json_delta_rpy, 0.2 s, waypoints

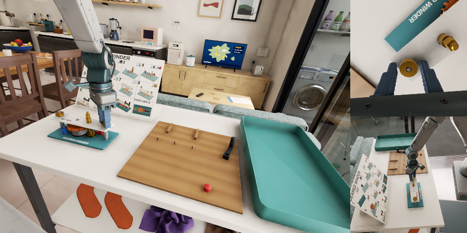R 489 96 85, 0 0 -100, 41 91 0, 36. Camera 100 -329 406, 82 33 -46, 42 -90 10

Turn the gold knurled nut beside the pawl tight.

{"arm": {"rotation": {"roll": 0.0, "pitch": 0.0, "yaw": 17.5}}}
